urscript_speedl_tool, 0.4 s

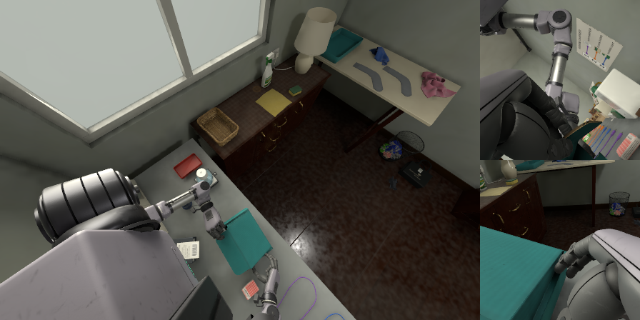R 105 919 -141, -42 74 52, 80 3 59, 74, tips 15 1 125, 24 88 126, 5 93 125, -11 40 66, -27 38 60. L -90 839 -23, 54 59 -60, -11 76 64, 1, tips 14 -37 123, 21 -53 125, 5 -53 124, -12 -43 55, -28 -41 51. Base. Camera 1012, 0 91 40, 100 0 0

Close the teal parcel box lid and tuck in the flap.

speedl(in_tool([0.000, 0.000, 0.000, 0.00, 0.00, 0.00]), a=5) # right
rq_move(69) # right
set_thumb([0.000, 0.000, 0.000]) # right
set_index([0.000, 0.008, 0.000]) # right
set_middle([0.000, 0.000, 0.000]) # right
set_ring([0.000, 0.000, 0.000]) # right
set_little([0.000, 0.000, 0.000]) # right
speedl(in_tool([0.008, -0.008, -0.007, 0.10, 0.34, -0.50]), a=5) # left
rq_move(255) # left
set_thumb([0.003, 0.003, 0.000]) # left
set_index([0.000, 0.000, 0.000]) # left
set_middle([0.000, 0.004, -0.001]) # left
set_ring([0.000, 0.000, 0.000]) # left
set_little([0.000, 0.000, 0.000]) # left
set_base([0.000, 0.000, 0.000])
